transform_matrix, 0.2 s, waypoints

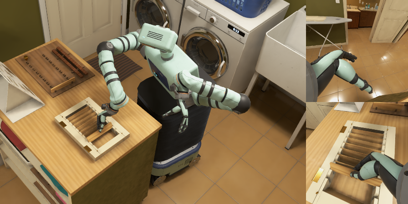R 596 132 47, 52 52 -68, 11 -83 -55, 0, tips 13 32 105, 14 46 106, 6 37 56. L 370 399 255, 72 2 -69, 26 -93 25, 81, tips 13 10 103, 18 -89 104, 3 -89 105. Base. Camera 1101 1128 1505, -43 -52 -74, -83 55 10
right matrix: 0.848 0.114 0.518 0.596 -0.205 -0.831 0.518 0.132 0.489 -0.545 -0.681 0.047; gripper: 0.000; thumb: 0.013 0.032 0.105; index: 0.014 0.046 0.106; middle: 0.006 0.037 0.056
left matrix: 0.639 0.262 0.723 0.370 0.362 -0.932 0.018 0.399 0.679 0.250 -0.690 0.255; gripper: 0.081; thumb: 0.013 0.010 0.103; index: 0.018 -0.089 0.104; middle: 0.003 -0.089 0.105
base: 0.000 0.000 0.000

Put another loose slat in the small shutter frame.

right matrix: 0.854 0.116 0.507 0.596 -0.214 -0.811 0.545 0.131 0.474 -0.574 -0.667 0.048; thumb: 0.013 0.031 0.105; index: 0.014 0.047 0.106
left matrix: 0.639 0.262 0.723 0.370 0.362 -0.932 0.017 0.399 0.679 0.251 -0.691 0.255
